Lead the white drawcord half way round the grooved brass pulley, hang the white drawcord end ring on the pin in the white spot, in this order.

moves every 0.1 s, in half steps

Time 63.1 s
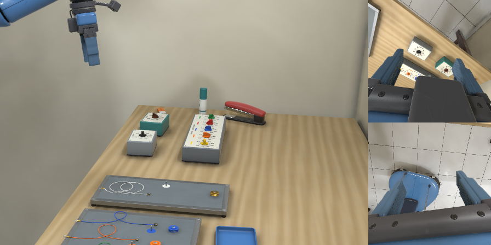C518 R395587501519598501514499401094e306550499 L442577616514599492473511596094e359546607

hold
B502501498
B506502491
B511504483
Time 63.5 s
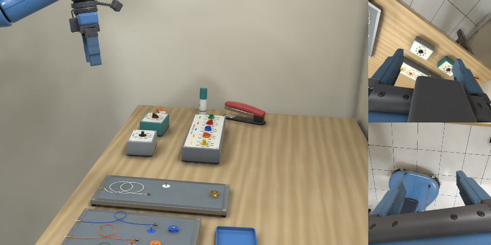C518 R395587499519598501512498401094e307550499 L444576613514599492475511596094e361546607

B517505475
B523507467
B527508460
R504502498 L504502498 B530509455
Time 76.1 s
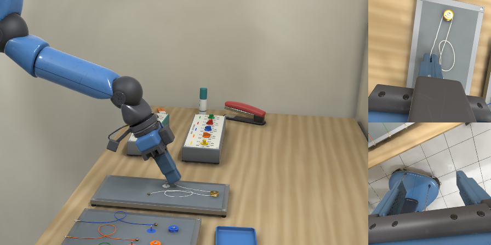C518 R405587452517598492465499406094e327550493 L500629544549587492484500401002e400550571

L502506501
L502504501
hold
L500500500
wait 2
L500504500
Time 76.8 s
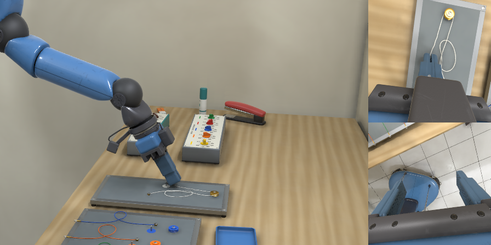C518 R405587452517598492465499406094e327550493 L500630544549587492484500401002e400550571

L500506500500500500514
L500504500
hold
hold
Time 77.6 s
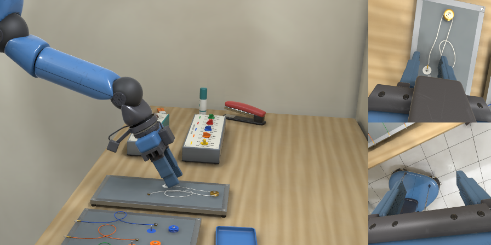C518 R405587452517598492465499406094e327550493 L500629544549587492484500401044e400550571

L488444503500500500540
L476430504500500500536
L468424505
L465432506
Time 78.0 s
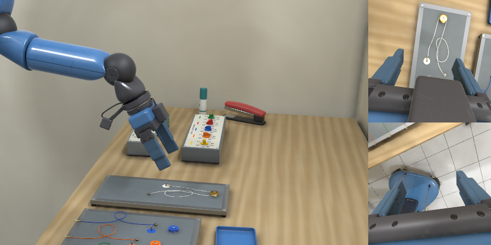C518 R405588452517598492465499406094e327550493 L495614545550586492484500401094e391549574

L468444505
L476464504
L486480502
L494492501
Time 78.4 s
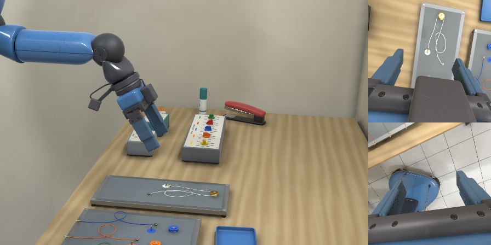C518 R405587452517598492465499406094e327550493 L490605545550586492484500401094e386548576

L499498502
hold
hold
hold
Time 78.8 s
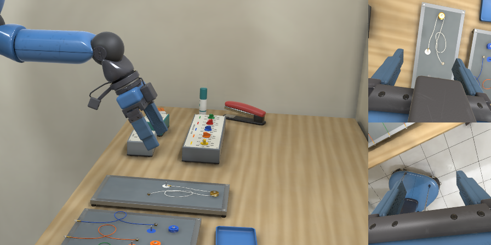C518 R405587452517598492465499406094e327550493 L490605546549587492484500401094e385548576

hold
hold
hold
hold
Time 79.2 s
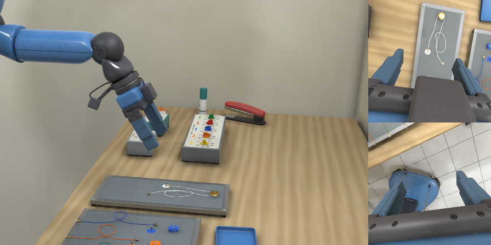C518 R405587452517598492465499406094e327550493 L490605546550587492484500401094e385548576

done
